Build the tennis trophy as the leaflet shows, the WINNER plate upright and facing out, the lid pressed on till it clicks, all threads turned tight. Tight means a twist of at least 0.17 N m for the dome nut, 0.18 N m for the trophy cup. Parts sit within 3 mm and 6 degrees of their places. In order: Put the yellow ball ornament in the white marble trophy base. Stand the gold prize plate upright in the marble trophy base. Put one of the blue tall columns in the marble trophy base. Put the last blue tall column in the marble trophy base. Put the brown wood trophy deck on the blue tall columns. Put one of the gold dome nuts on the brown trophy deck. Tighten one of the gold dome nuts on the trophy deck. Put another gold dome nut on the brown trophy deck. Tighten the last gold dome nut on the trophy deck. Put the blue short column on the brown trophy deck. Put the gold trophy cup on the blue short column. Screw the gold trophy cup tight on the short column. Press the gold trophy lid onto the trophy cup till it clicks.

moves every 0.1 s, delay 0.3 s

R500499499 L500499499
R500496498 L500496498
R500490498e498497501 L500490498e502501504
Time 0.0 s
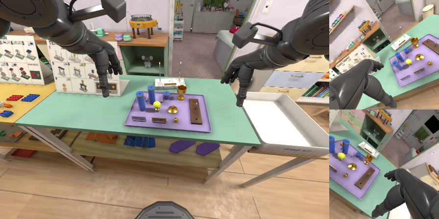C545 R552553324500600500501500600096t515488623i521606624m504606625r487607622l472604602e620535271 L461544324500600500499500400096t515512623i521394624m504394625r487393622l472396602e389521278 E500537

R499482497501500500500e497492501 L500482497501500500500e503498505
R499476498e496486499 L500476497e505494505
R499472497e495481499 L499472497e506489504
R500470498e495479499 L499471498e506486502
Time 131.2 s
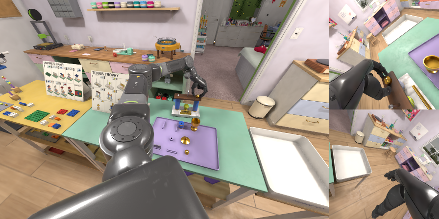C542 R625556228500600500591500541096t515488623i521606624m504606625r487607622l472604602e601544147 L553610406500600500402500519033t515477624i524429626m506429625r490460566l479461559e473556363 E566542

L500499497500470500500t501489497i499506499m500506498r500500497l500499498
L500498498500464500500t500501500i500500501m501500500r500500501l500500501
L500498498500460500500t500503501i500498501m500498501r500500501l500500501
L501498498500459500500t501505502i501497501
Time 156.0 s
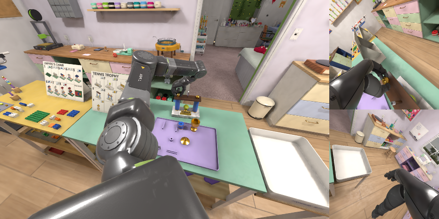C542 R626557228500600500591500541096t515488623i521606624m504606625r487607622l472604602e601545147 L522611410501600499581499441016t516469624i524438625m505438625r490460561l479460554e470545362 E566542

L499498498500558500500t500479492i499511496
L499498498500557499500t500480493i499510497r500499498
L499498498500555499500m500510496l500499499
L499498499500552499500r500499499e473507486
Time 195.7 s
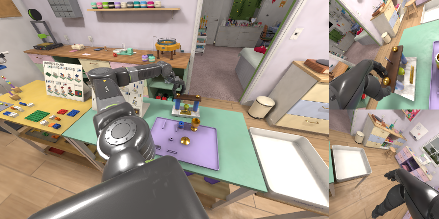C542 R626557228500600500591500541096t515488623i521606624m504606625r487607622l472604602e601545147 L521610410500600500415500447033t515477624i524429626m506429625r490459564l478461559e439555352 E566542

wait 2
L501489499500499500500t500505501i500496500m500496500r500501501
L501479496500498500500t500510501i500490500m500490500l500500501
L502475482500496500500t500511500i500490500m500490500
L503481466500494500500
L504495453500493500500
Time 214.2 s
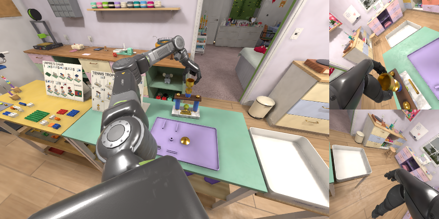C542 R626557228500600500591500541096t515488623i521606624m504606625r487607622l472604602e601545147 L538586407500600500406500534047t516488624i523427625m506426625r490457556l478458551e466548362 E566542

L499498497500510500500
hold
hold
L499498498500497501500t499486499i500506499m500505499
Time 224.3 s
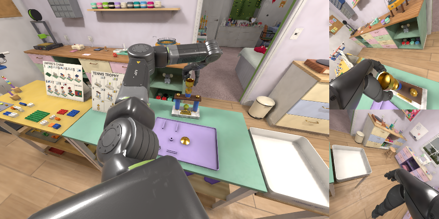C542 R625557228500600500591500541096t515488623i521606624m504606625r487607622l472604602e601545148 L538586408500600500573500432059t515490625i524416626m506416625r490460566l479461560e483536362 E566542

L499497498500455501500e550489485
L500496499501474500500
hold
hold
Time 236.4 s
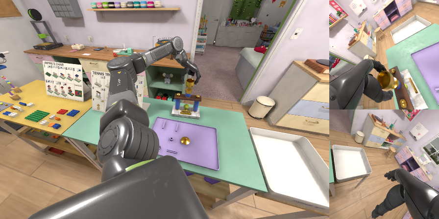C542 R626556228500600500591500541096t515488623i521606624m504606625r487607622l472604602e602545147 L537587407499600500403499476059t515490624i524416626m506416625r490459562l478460556e453551358 E566542

L501499499500446500500r500500502
L501499499500444500500r500500502l501500501
L501499500500442500500r500501501e530478508
L501499500500441501500r500501501
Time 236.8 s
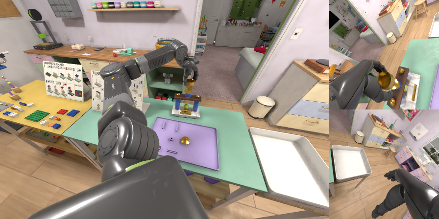C542 R626557228500600500591500541096t515488623i521606624m504606625r487607622l472604602e601545147 L537586407500600499434500425059t515490624i524417626m506416625r490459564l478460558e451552358 E566542

L501499500500441501500l500501501e547469508
L500500499500442502500
L500498500500442502500
L500498499500441502500
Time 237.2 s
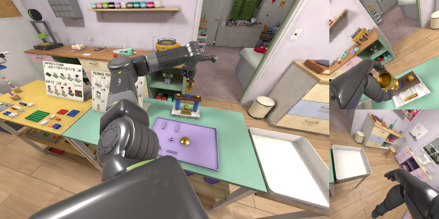C542 R626557228500600500591500541096t515488623i521606624m504606625r487607622l472604602e601545147 L537587407501600500505499400059t515490624i524417626m506416625r490460566l479460559e464544361 E566542

L500499499499441501500e558488497
L500499499499442501500
L499499499499445501500e555492490
L499500498500449501500e555490486
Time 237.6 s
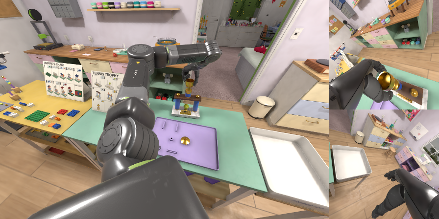C542 R625557228500600500591500541096t515488623i521606624m504606625r487607622l472604602e601545148 L537586408500600500574500433059t515490624i524417626m506416625r490460566l479461559e485537361 E566542

L499497499501458500500e547489484
L500495499501475500500
hold
hold
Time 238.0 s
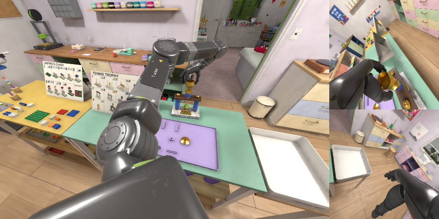C542 R625557228500600500591500541096t515488623i521606624m504606625r487607622l472604602e601545147 L537587408499600499600501500059t515490624i524417626m506416625r490460566l479461559e505533357 E566542

hold
hold
hold
L500499498501503500500t500496500i500503500m500504500
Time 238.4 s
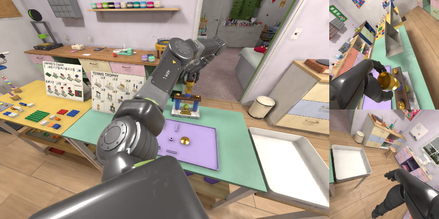C542 R625557228500600500591500541096t515488623i521606624m504606625r487607622l472604602e601545147 L537586408500600500599501514059t515490624i524417626m506416625r490460566l479461559e508533356 E566542

L500499498501507499500t500495500i500504500m500505500
L499499498500514499500i500504500
L499499498500523500500t500496500i500505500m500501500
L499499498500537500500t499500500i500501500e464496509
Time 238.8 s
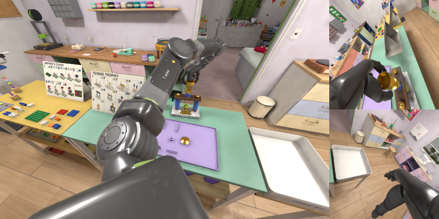C542 R625557228500600500591500541096t515488623i521606624m504606625r487607622l472604602e601545147 L537587408500600500600500510054t515487624i524419626m506419625r490460566l479461559e507533356 E566542

L500499498500549500500t500486498i500507499m500506499r500500499l500500499
L500498499500556499500t502471493i499514497m500514496r500500497l501500497e443506510
L500498498500558499500t503460488i498520496m500519495e443515509
L500498498500557499500t503465489m500517495r500500497
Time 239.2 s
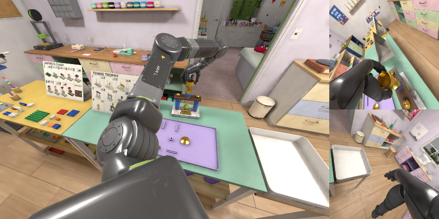C542 R625557228500600500591500541096t515488623i521606624m504606625r487607622l472604602e601545147 L537587408500600500594500466050t515485624i524421626m506421625r490460566l479461559e494530359 E566542

L500498498500558500500t503466491m500517496r500500497l501499497e445528503
L500498498501558500500t503471492i499517497m500514496
L499498498500558500500t503476495i499514498m500512498r500500497
L500498498500558500500t502481496i499511498m500509498r500500497l500500498
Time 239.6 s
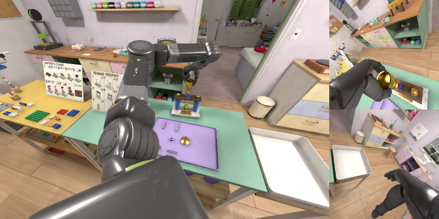C542 R626557228500600500591500541096t515488623i521606624m504606625r487607622l472604602e601545147 L537587407500600499542499409046t515483624i523422625m506422625r490460562l479461556e472538361 E566542

L500498498500557500500t502486498i499509499m500507499l500500498
L500498498500556499500t501489498i499507499m500506499r500499497l500500498
L500498498500555499500t501490499l500499498
L500498498500553499500t501487498i500508499
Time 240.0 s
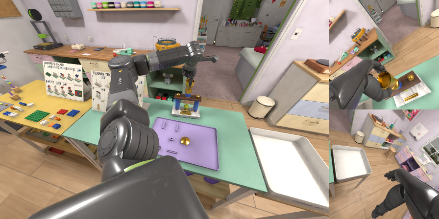C542 R626557228500600500591500541096t515488623i521606624m504606625r487607622l472604602e601545147 L537587407499600499467499406047t515483624i523421625m506422625r491460559l479460553e455549359 E566542

L500498498500552500500t502482497i500511499m500509498r499499499
L499498498500550500500t502479496i499512499m500510498l500499500
L499498499500550500500t502478496r499499499
L499498499500551500500t502479496i499512498r500498499
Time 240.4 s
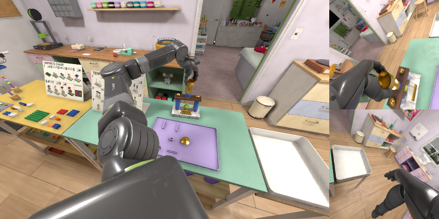C542 R626557228500600500591500541096t515488623i521606624m504606625r487607622l472604602e601545147 L537587407499600499413499451048t515484624i524421625m506422625r490459557l479459551e451552357 E566542

L500498499500555500500t502481496
L500498498500555500500e556478510
L500498498500551500500t502482497i499511498m500509498
L499498499500546500500
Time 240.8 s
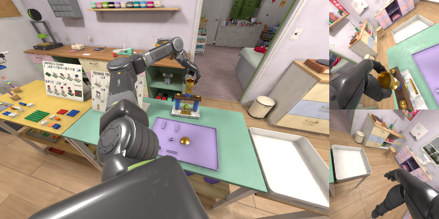C542 R626557228500600500591500541096t515488623i521606624m504606625r487607622l472604602e601545147 L537587408499600500404499527047t515483624i524422626m506422625r490457556l478458551e461547360 E566542

L499498498500536500500
L499498498500520500500
hold
L498497498
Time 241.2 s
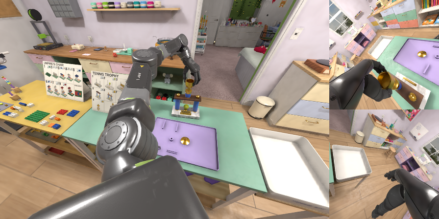C542 R626557228500600500591500541096t515488623i521606624m504606625r487607622l472604602e601545147 L537587408500600500430500572047t516484624i524422625m505422625r490457556l478458551e485543362 E566542

hold
hold
L499498498500497500500t501484497i499508499m501507498
L499498498500493500500t500494500i500503500m500503500
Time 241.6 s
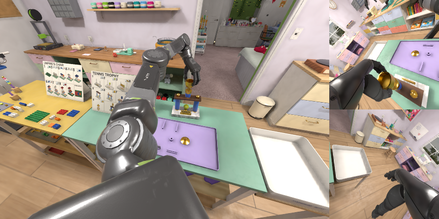C542 R625557228500600500591500541096t515488623i521606624m504606625r487607622l472604602e601545147 L537587408500600500435500576047t515484624i524422625m505423625r490457556l478458551e489543362 E566542

L499497498500485500500t500501500i500499500m500499500
L499497498500477500500i500499500e460498499
L498498498500464500500t501501500i500498500m500498500
L498499498500453500500t501502500i500498500m500498500
